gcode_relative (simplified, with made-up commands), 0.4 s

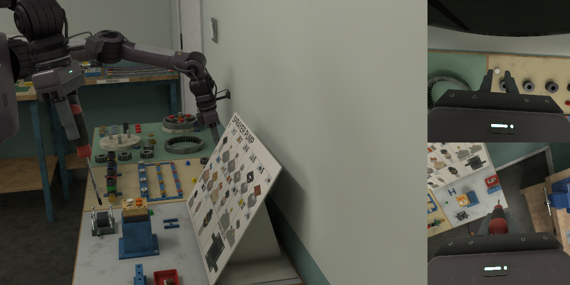R 483 -270 367, 21 0 -98, 7 -100 2, 29. L 606 534 69, 21 7 -97, 31 -95 0, 26. Base. Camera 894 -1103 646, -17 93 -33, 99 17 -3

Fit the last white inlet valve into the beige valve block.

T1 G91 G1 X0.0 Y0.0 Z0.0 A0.0 B0.0 C0.0 S0.1
T2 G91 G1 X0.4 Y-0.1 Z-11.5
